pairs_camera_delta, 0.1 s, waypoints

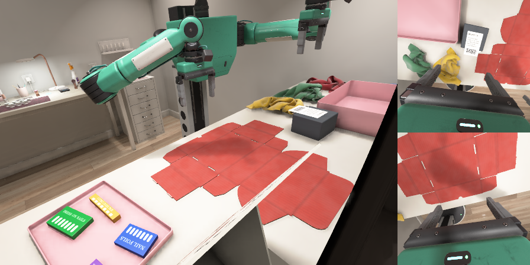R -2 -120 695, 9 88 46, -80 34 -49, 110. L 403 -306 736, 9 88 46, -80 34 -49, 110. Base. Camera 1184, -9 -88 -46

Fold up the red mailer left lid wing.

R: position x=+0 y=+1 z=+0 rotation rx=+0.0 ry=+0.1 rz=-0.1 | L: position x=+0 y=+1 z=-1 rotation rx=+0.1 ry=+0.1 rz=-0.1 | base forward=+1 left=-10 turn_left=+0.2
